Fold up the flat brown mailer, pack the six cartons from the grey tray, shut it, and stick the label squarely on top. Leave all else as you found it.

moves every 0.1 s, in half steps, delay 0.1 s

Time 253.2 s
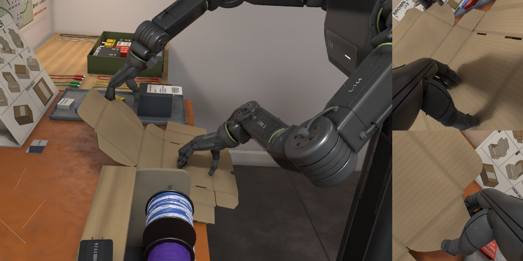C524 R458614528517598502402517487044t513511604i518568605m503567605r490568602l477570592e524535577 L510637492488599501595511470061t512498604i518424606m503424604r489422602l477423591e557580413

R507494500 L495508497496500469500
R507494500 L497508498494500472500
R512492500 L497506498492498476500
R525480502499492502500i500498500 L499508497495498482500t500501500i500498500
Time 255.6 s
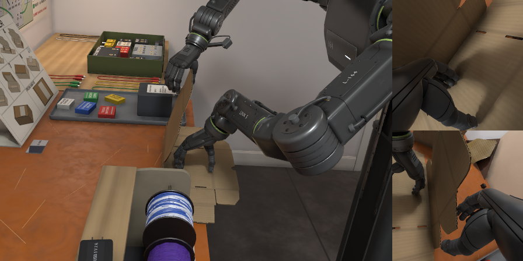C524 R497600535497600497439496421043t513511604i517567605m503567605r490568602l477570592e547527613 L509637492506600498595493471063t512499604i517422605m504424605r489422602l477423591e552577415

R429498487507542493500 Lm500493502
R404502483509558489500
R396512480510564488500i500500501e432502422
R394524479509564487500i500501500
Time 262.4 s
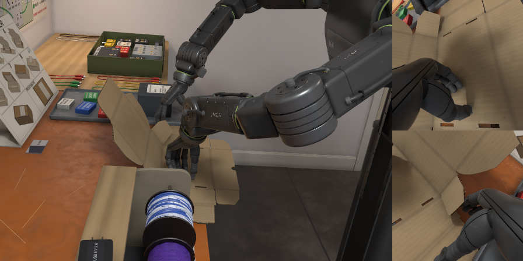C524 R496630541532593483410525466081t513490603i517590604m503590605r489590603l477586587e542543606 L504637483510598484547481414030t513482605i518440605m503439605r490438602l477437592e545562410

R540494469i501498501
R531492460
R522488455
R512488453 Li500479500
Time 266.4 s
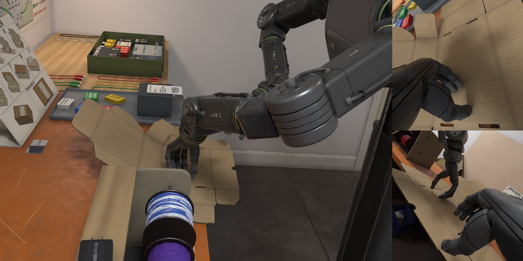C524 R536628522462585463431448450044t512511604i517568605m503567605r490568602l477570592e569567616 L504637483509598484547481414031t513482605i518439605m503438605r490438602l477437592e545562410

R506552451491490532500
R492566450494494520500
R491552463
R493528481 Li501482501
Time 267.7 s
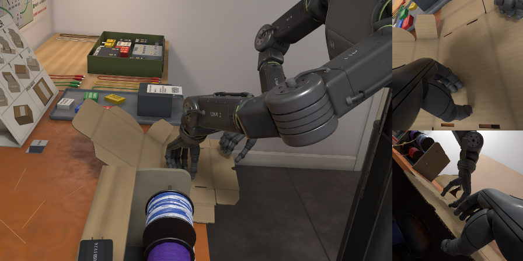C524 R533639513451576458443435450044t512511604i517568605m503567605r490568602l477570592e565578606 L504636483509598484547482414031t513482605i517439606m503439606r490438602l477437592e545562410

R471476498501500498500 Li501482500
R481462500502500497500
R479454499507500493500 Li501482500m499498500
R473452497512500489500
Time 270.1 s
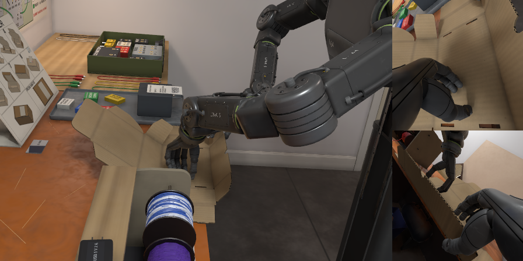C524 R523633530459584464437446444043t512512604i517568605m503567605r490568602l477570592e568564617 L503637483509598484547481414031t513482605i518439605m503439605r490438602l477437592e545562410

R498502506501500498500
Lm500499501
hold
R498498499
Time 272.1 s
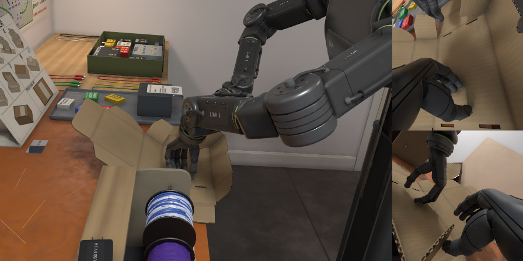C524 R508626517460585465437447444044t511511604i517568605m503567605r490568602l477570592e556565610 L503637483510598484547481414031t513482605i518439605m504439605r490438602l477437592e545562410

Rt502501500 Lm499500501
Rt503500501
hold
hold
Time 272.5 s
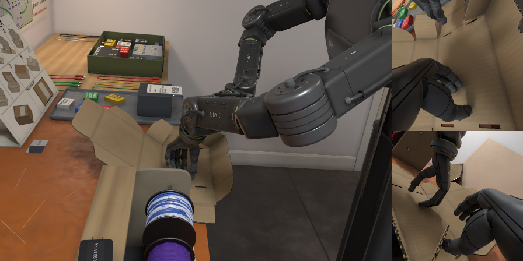C524 R510626515460585465436447444043t512512604i517568605m503567605r490568602l477570592e555566609 L503637483509598484547481414031t513482605i518439605m503439605r490438602l477437592e545562410

hold
Li501482501m500499501
R501500498t502499499
hold
hold
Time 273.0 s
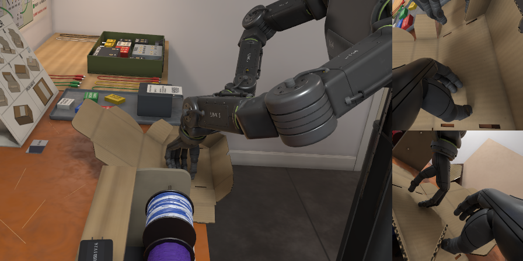C524 R510626515460585465437447444043t513512605i517568605m503567605r490568602l477570592e555566609 L503637483509598484547481414031t513482605i518439605m503439605r490438602l477437592e545562410

Rt501499500
R499500502
R490502522
R481504547 Li501483502
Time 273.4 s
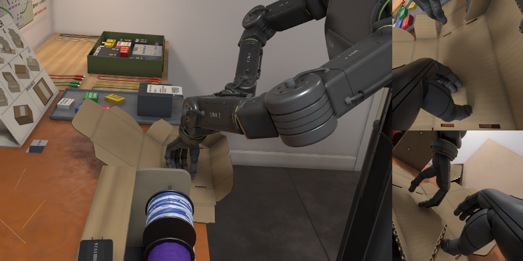C524 R510626515460585465437447444044t513511604i517568605m503567605r490568602l477570592e555566609 L503637483509598484547481414031t513482605i518439605m503439605r490438602l477437592e545562410

R487510578e539476540 Lm501499501
R502514599t500499500e554470549 Li501483501
R522522610503504495500t499500500e562466552
R538530611507508490500e562466548 Lm500500499
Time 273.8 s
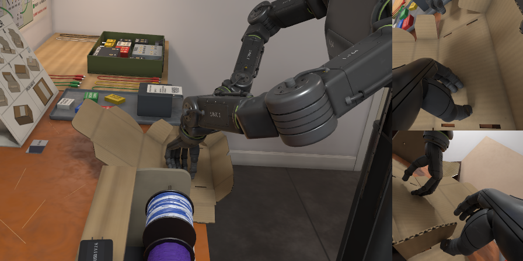C524 R508627530460585465436447444044t514511604i517568605m503567605r490568602l477570592e564560617 L503636483509598484547482414031t513482605i518440606m504438606r490438602l477437592e545562410

R547536604510510488500e558466540
R545538596510512488500e549470532 Li501482500
R526546570509510489500
R503552543
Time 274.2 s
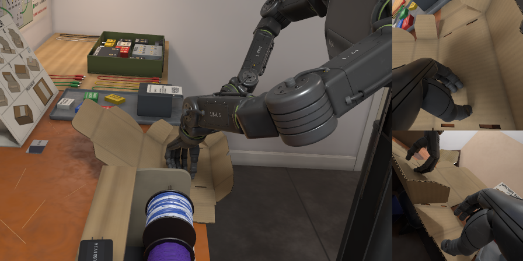C524 R515633546463588471431453445044t513511604i517568605m503567605r490568602l477570592e572556622 L503636483510598484547482414031t513482605i518439606m504438605r490438602l477437592e545562410

R492540519
R494522506501502498500
hold
hold
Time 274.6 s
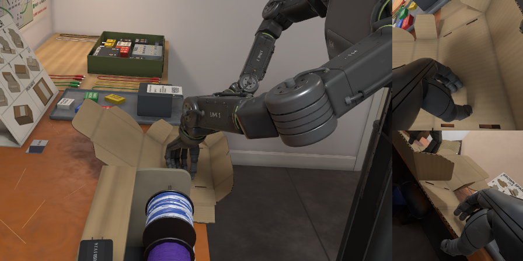C524 R516640552465590474428457446044t513511604i517568605m503567605r490568602l477570592e572558622 L503637483510598484547481414031t513482605i518439605m504438605r490438602l477437592e545562410

hold
R479500499 Li501482500
R463496498
R457486496
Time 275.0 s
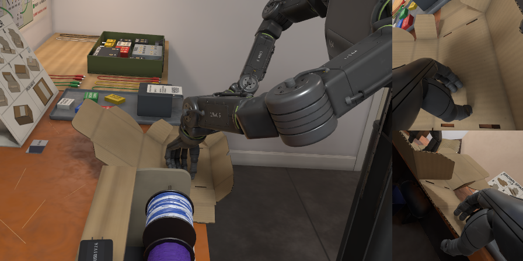C524 R514640552465590475427457447044t513511604i517568605m503567605r490568602l477570592e571558621 L504637483510598484547481414031t513482605i518439605m504438605r490438602l477437592e545562410

R466470494501500498500 Lm499501501
R479452489501498498500 Li501482501
R487438484503496499500
R490432475503494499500t499503500
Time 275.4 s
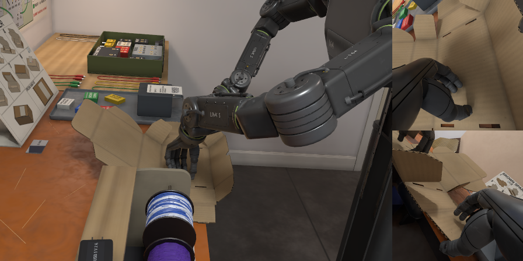C524 R509636551466591475427458446047t513508604i517568605m503567605r490568602l477570592e570556622 L503637483509598484547481414031t513482605i517439604m503439605r490438602l477437592e545562410

R490432467502490497500t499505500 Lm500499501
R490436457502488497500 Li502483502
R490440453502484497500t499506500e467462495
R489444447502484497500t499507500
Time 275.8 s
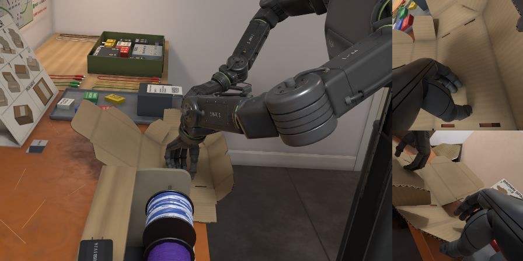C524 R507623545469592475430460441047t513507604i517568605m503567605r490568602l477570592e567549623 L503636483509598484548481414031t513482605i517438605m503439606r490438602l477437592e545562410

R489448443503484495500t499508500 Li502484501
R491456437503484495500 Lm500500499
R495462435505482496500
R497470431504482498500 Li502484500
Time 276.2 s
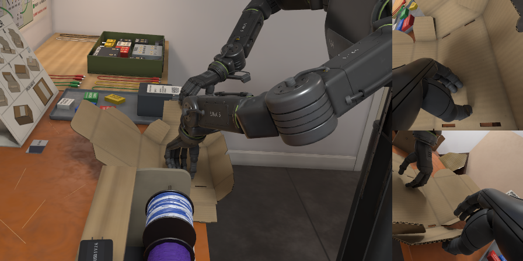C524 R506614535474593473435463434042t512513604i517568605m503567605r490568602l477570592e558543619 L503636483509598484548482414031t513482605i517439606m503439605r490438602l477437592e545562410

R500476431504482498500 Li503484500
R500488438505476496500t501501500
R498494448505468496500
R495500456505468496500 Li502484500
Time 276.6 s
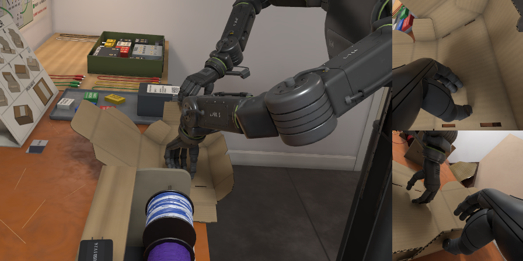C524 R506611525478594473442465426042t511513604i517568605m503567605r490568602l477570592e550540615 L503636483509598484548482414031t513482605i518439606m503439605r490438602l477437592e545562410

R496502459505474496500t501501500 Li502485500
R497508457509486494500t501500500
R499514454512494493500
R500522457514498493500
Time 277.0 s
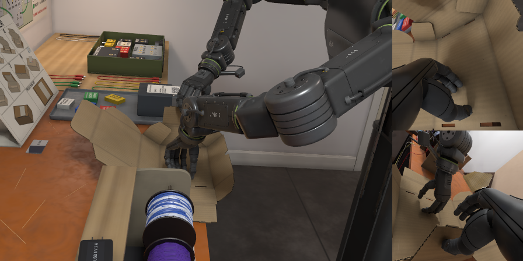C524 R505611517485595473454469417043t512512604i517568605m503567605r490568602l477570592e542535607 L503637483509598484548482414031t513482605i518438605m503439605r490438602l477437592e545562410

R501526462514500493500
R499520476e467488455 Li502486501
hold
Li502487501
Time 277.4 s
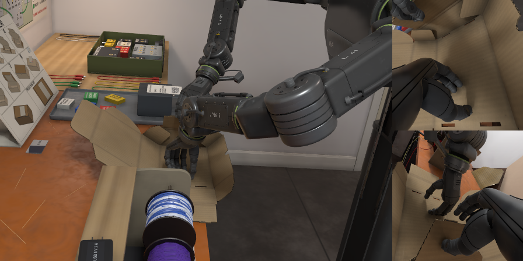C524 R506615511489598481454478414043t512512604i517568605m503567605r490568602l477571592e533532597 L503637483509598484548482414032t513482605i518438605m503439605r490438602l477437592e545562410

Rt502500501l499499500
hold
R499500504t501500500i500497500m500498500r500497500l499500500 Li502488502
R497486522492498505500i500495500m500495500r500495500
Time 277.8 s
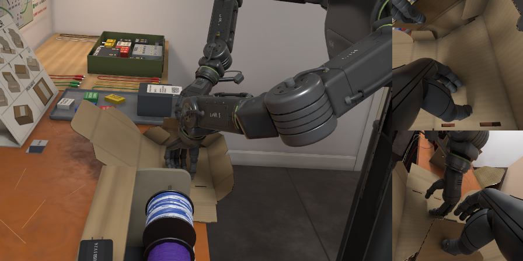C524 R505615510490598482454479414044t512511605i517568605m503567605r490568602l478571592e533531596 L503637483509598484548482414032t513482605i518438605m503439605r490438602l477437592e545562410

R497466541485496509500r500495500
R498440544483494508500i500496500m500496500r500496500
R507422533487496506500t501509499m500501500r500497500
R536418521m500501500
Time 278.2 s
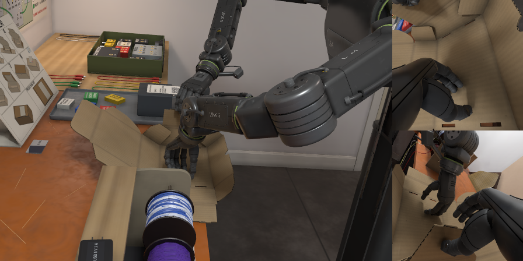C524 R505610516486596475456472415040t513510604i517563605m503562605r490562602l477571592e539532604 L503636483509598484548482414031t513482605i518439605m503439605r490438602l477437592e545562410

R564426515t500509499i500498500m500499500r500497500
R564456511508498495500t500506500i500497500m500497500r500501500 Li501487501
R543490504518498490500t500506500i500496500m500496500 L509518494
R501532491530498484500t500498501i500501500m500499500l500498500 L509500494
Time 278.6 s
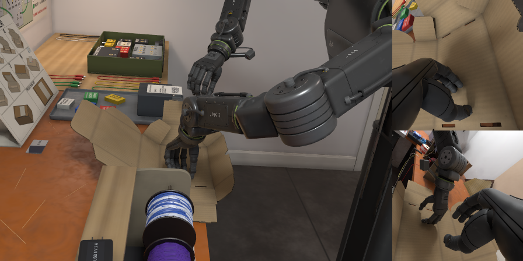C524 R513597519486595473457470415028t513520604i517560605m503562605r490560602l477571592e546522611 L503636483509598484548482414031t513482605i518438606m503439605r490438602l477437592e545562410

R467564481539498480500l500494500 L508476491
R447578475545496479500e410458353 L508450484i502490501
R445578474544496481500l500495500e423482354 L508428474i501501500
R451574476540498483500l500497500e440508372 L506422461498494499500i499510499
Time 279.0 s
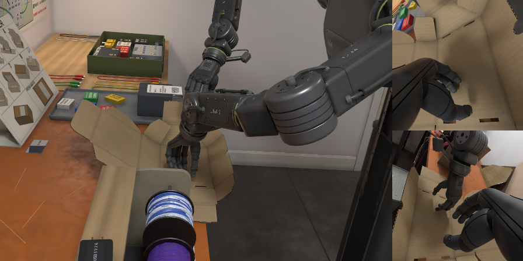C524 R510607518497600494457493410029t513519605i517561605m503561605r490562602l477566592e533512593 L504633482510598483547480414037t513482605i519427607m503439605r490438602l477437592e545560408

R459574478533498486500e452530390 L500428450502488497500i499511499
R470568483524498489500e467546426 L483444441504476493500
R483562489514500493500e480558465 L467466438507464490500
R493556496507500497500e489566498 L456482436509454487500
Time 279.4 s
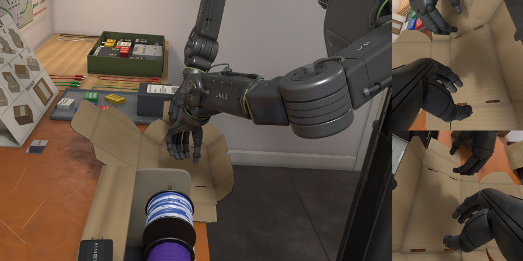C524 R502620514507599516459517410030t513518605i517561605m503561605r490562602l477563592e524515573 L504620473513598484553480417032t513483605i518438606m503439605r490438602l477437592e548553400

R500554500e494574513 L453490436510452488500
R502552501e498574518 L452492438510450488500
R502550501e502570518 L452492438510450488500
R502544504e505560515 L453494436510450488500e507498490
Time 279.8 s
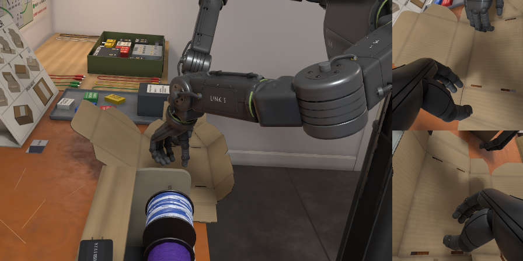C524 R501631513509598519460521411030t513518605i517561605m503561605r490562602l477563592e523530574 L494618461525597498575479437031t513483605i518438606m503439605r490438602l477437592e552551396

R502534501e504548512 L453494436510450488500e504496493
R502526501e505536508 L452492438510450488500
R503522502e504532505 L455494437510452488500
R503514502e502522501 L467496452507464493500
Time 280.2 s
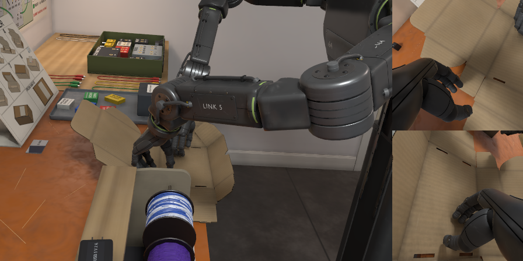C524 R501637513508598518459520411029t513518605i517559605m503560605r490562602l477563592e524537576 L486617450531594513589476461031t513483605i518438606m503439605r490438602l477437592e553550394

Rm500501501e502516501 L483498475503480495500
Ri501503502m500502501
Ri501504502
Ri501505502m500503501 L501498503499500502500
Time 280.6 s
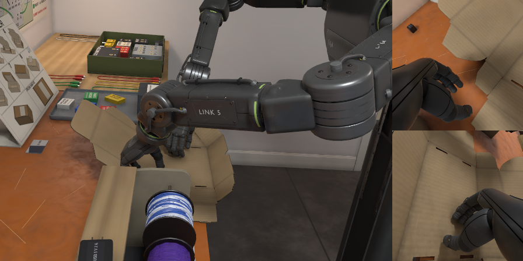C524 R501637513508598517459519411028t513518605i517558604m503559605r490562602l477563592e524538577 L483616445533592520592473472031t513483605i518438606m503439605r490438602l477437592e553550394

Ri500506502m500503501
Ri500507502m500503501
Rm500503501
Ri501508501m500503501 L501500503
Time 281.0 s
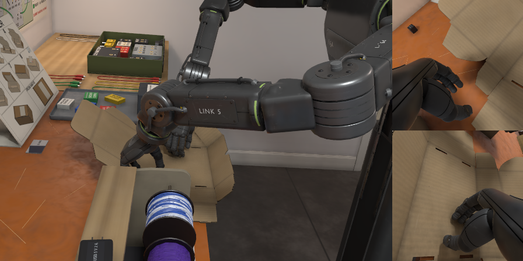C524 R501637513508598517459519411029t513518605i517558605m504560605r490562602l477563592e524538577 L483616445532593519592474472031t513483605i518438606m503439605r490438602l477437592e553550394

hold
Ri501509501 L499502504
Ri501509501m499503501
Ri501510502
hold
Ri501511502
Rm500503502
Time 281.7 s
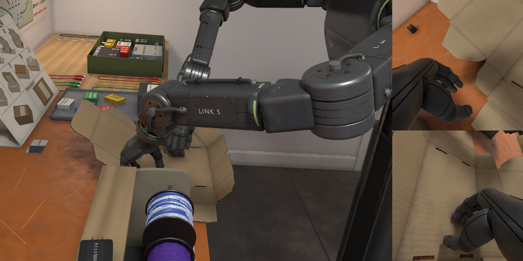C524 R501637513508598517459519411029t513518605i518559605m503561605r490562602l477563592e524538577 L482616446532593519592474472031t513483605i518438606m503439605r490438602l477437592e553550395

hold
R505516503i500512501
Re501518498
Ri500513501
hold
R504516505i500514501
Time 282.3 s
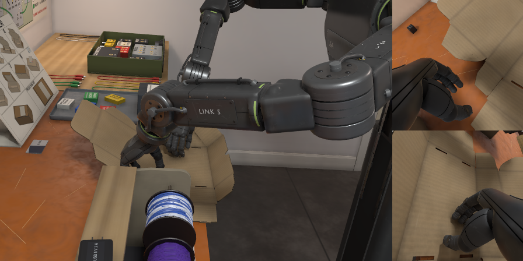C524 R501637513507598517459519411029t513518605i518558605m503561605r490562602l477563592e525539578 L483616446532593519592474472031t513483605i518438606m503439605r490438602l477437592e553550395

Ri500515501
hold
Ri500516501 L499504502t500504500i500497500m500496501r500496500l500496500
Rm500504502 L498518503t500509500i500491500m500491501r500491500l500492500
Ri500517501 L498534506t500514500i500486500m500486500r500487500l500486499
L498546506t500517500i500483500m500484500r500484500l500485497
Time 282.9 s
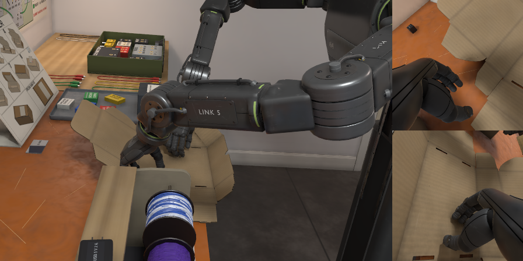C524 R501637513507598517459519411029t513518605i518559605m503561605r490562602l477563592e525539578 L482617446532593519592474472039t513486605i518435606m503435606r490434602l477433592e553551395

L499550509t500518499i500484499m500483499r500483500l500486495
Ri500518501 L499546509t500514498i500489499m500486499l500490495
Rm501504502 L498544511i500493498r500492499
L496542509
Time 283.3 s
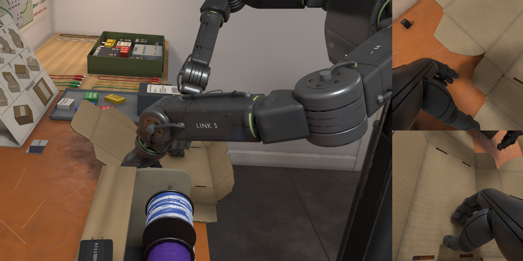C524 R501637513507598517459519411029t513518605i518559605m503561605r490562602l477563592e525539578 L482626447532593519592474472080t513507604i518414605m503414605r489414603l477415587e551555398

Ri500519501 L499538509
Ri500519500 L498526506t500501500r500499500
hold
Ri500520500
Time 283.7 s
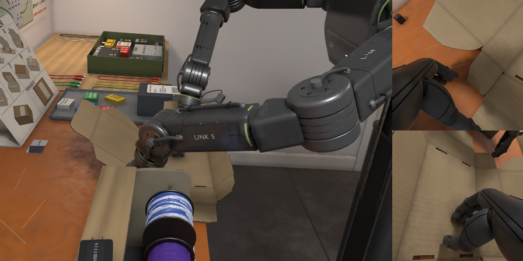C524 R501637513507598517459519411030t513518605i518559605m503561605r490562602l477563592e525539578 L482632449532593519592474472081t513510603i518415605m503411605r489410602l477414587e550558401

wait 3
Rm500503502
L501498498
hold
hold
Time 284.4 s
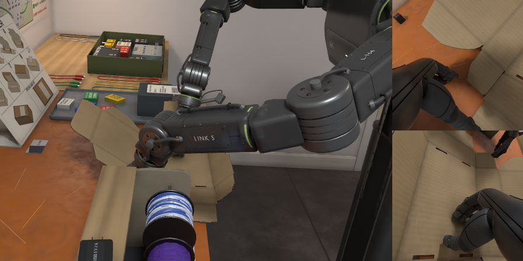C524 R501637513507598517459519411030t513518605i518561605m504562605r490562602l477563592e525539578 L482632448532593519592474472081t513511603i518415605m503411605r489410602l477414587e550559401

hold
Ri500519501 L506504513
L515506524
Rm499502502 L530506527
L543502518e516490479
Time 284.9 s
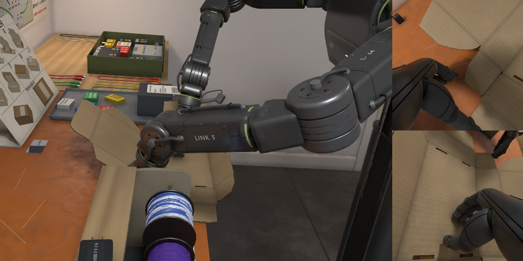C524 R501637513507598517459519411030t513518605i518561605m504562605r490562602l477563592e525539578 L483633450532593519592474472081t513511603i518415605m503411605r489410602l477414587e551559401

L550496511
Rm500502501 L552492508i500496499
L554490509
L553484511
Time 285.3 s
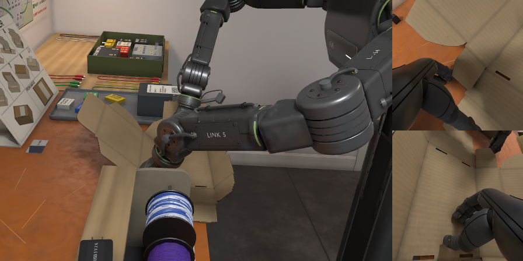C524 R501637513508598517459518411030t513518605i517560605m503561606r490562602l477563592e525539578 L492632453531593519593475472081t513511603i517412604m503411605r489410602l477414587e555557395

L551484514
Ri501520500 L547486519i501499500
L542488527
L536490536
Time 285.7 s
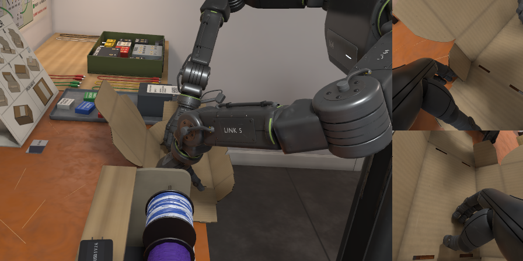C524 R501637513508598517459518411030t513518605i517561605m503561606r490562602l477563592e525539578 L500630455531593519593474472081t513511603i517411604m503411605r489410602l477414587e558556392

L528490542
Ri501520500 L519488548i501501500
L505488551
Rm500502500 L494488553
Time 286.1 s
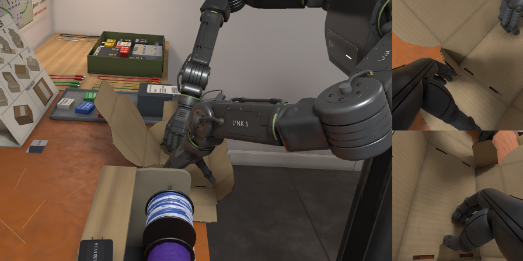C524 R501637513508598517459518411030t513518605i518561605m503561606r490562602l477563592e525539578 L506627463532593519593474472081t513511603i518410604m503411605r489410602l477414587e558557393

L483492551e465502532
L477494547i501501501
Ri501520500 L480498530
Rm500501501
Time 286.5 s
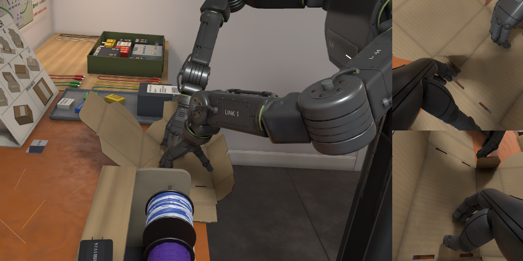C524 R501637513508598517459518411031t513518605i518561605m503562605r490562602l477563592e525539578 L503626471532593519592474472081t513511603i518411604m503411605r489410602l477414587e552557398

hold
Li500499499
Rm500500501
Li500498499
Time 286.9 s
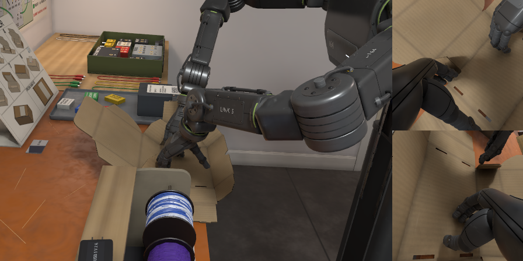C524 R501637513508598517459518411031t513518605i518561605m503562605r490562602l477563592e525539578 L502626472532593519592474472081t513511603i518413605m503411605r489410602l477414587e552557399

hold
Lt500499500i500498499m500502500r500501500l499501500
L510500485t500494501i500504500m500507500r500507500l500505503
L526500457t500489501i500509500m500513500r500512500l500509504
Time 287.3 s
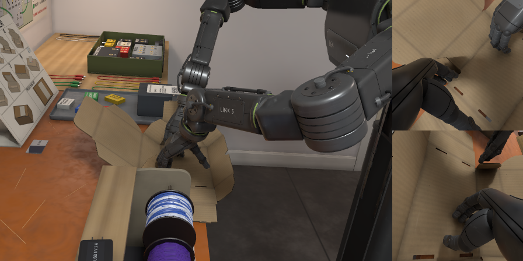C524 R501637513508598517459518411031t513518605i518561605m503562605r490562602l477563592e525539578 L502626472532593519592474472081t513510603i518415605m503411605r489410602l477414587e552557399

L542494432t500485501i500508500m500513501r500512500l500511504
L558484418t500487500i500505498m500513500r500512500l500509502
Rm500500501 L577472426t500489500i500506499m500505500r500510500l500507501
L597462446t500494500i500507499m500505500r500505500
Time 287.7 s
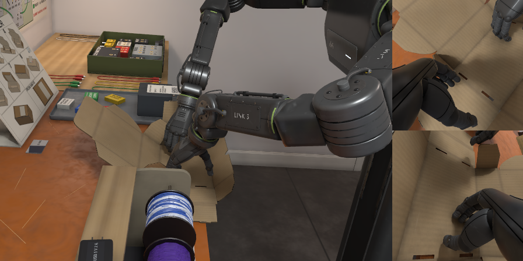C524 R501637513508598517459518411031t513518605i518561605m503562605r490562602l477563592e525539578 L510624461531593519593475472054t513494604i517426606m503428605r489427602l477428592e564553387

Rm500499501 L598462471501502506500i500505500m500504500r500504500
L581470489502506516500t500496500i500501500m500501500r500502500
L557484501503510528500t501484498i500506500m500503500
L534494510505514537500t500495500i500504500m500502500
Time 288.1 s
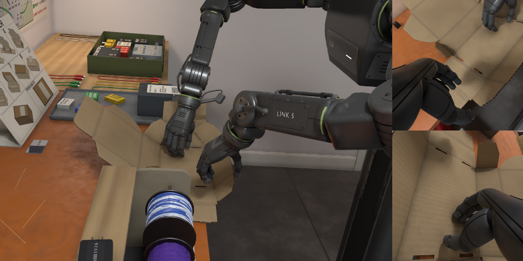C524 R501637513507598517459518411030t513518605i518561605m503561605r490562602l477563592e525539578 L525618455525595519594481470044t513488604i517431605m503431605r489432602l477430592e577549379

L523502515506514542500t500504500i501500500m500501500
L517504518507516545500i500497500
Rm499500500 L517504518507516545500i500498500
Ri500519501 L517504518507516545500
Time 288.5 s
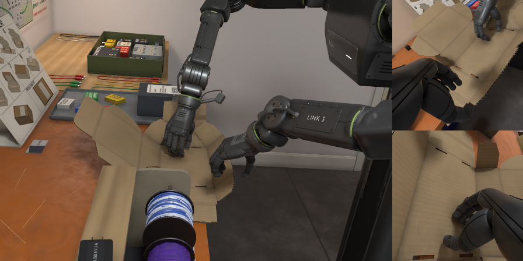C524 R501637513508598517459518411030t513518605i518561605m503561605r490562602l477563592e525539578 L529618457505598521593503463041t513486604i518433605m503433605r489432602l477430592e583551378

L517506518507516545500
Ri501519501m500501500 L517506518507516548500
L515508517505516547500e535526501
L516508515505514547500e533528505
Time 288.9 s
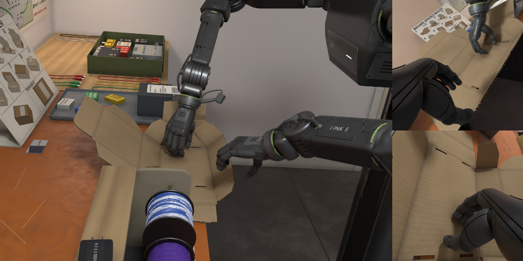C524 R501637513508598517459518411030t513518605i517561606m503561605r490562602l477563592e525539578 L531619461480595525584530455043t513488604i518433605m503432605r489432602l477430592e590554377

L512520515505512539500
L505536515505510529500
L497556512
L491568511
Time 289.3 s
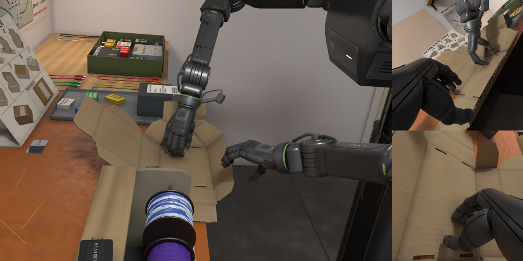C524 R501637513508598517459518411030t513518605i517561606m503561605r490562602l477563592e525539578 L532623464459586531569552450043t513488604i518433605m503432605r489432602l477430592e595563380

L477564509
L458550509499500502500
L458530506
L473514504
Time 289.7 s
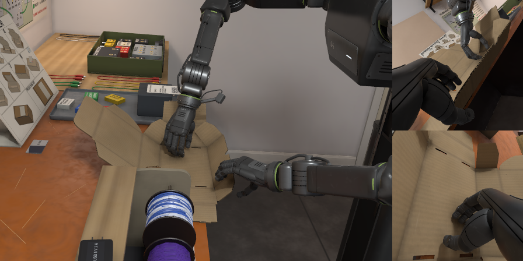C524 R501637513508598517459518411030t513518605i517561606m503561605r490562602l477563592e525539578 L529633465458585532568553450043t513488604i518433605m503432605r489432602l477430592e594569383

Ri502520500
R505518503
hold
hold
L490494501
